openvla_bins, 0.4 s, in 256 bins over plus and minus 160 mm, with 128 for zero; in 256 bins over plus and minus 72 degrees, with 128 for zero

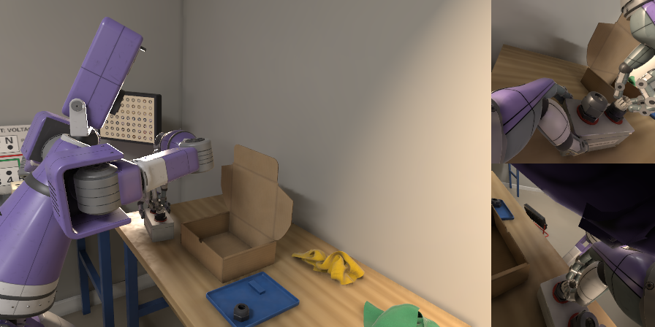R -296 144 1229, 10 97 22, -41 24 -88, 15, tips 14 31 124, 24 60 125, 6 62 125, -10 44 56. L -336 187 1323, 34 76 -56, -89 8 -44, 70, tips 15 -5 124, 23 -90 126, 6 -90 125, -10 -43 55. Base. Camera 626, 6 -96 -29

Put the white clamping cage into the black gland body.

132 132 127 134 124 142 1 128 128 128 128 128 128 128 128 128 128 128 128 128 128 128 128 128 128 148 128 128 128 128 128 128 128 128 128 128 128 128 128 128 128
